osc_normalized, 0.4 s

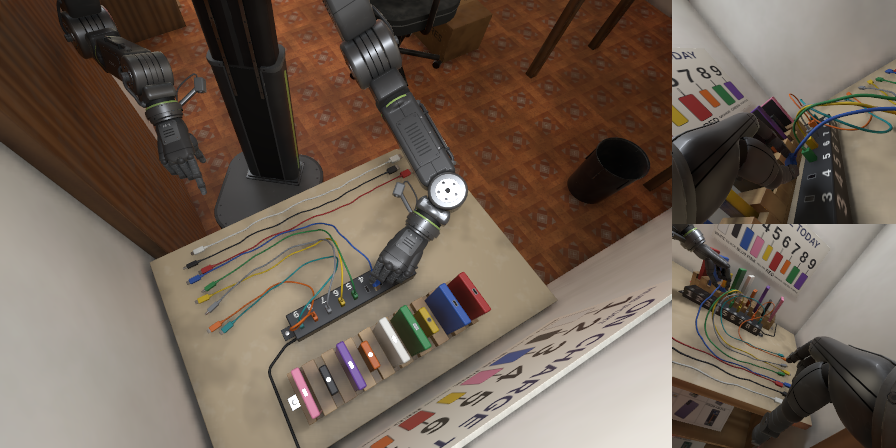R 407 81 142, 18 24 -96, 88 39 26, 60, tips 13 -11 103, 13 88 104, 5 36 63, -9 33 56, -18 33 50. L 547 457 92, 37 -28 -88, -79 40 -46, 5, tips 13 -28 104, 13 -52 106, 6 -38 54, -9 -36 48, -18 -35 43. Base. Camera 763 405 759, -42 -6 -90, -16 99 1

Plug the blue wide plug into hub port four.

[0.000, 0.000, 0.000, 0.000, 0.000, 0.000, -0.50, 0.000, 0.000, 0.000, 0.000, 0.000, 0.000, 0.000, 0.000, 0.000, 0.000, 0.000, 0.000, 0.000, 0.000, 0.000, 0.011, -0.001, 0.003, -0.316, 0.134, 0.297, 1.00, 0.000, 0.000, 0.000, 0.000, 0.000, 0.000, 0.000, 0.000, 0.000, 0.000, 0.000, 0.000, 0.000, 0.000, 0.000, 0.000, 0.000, 0.000]
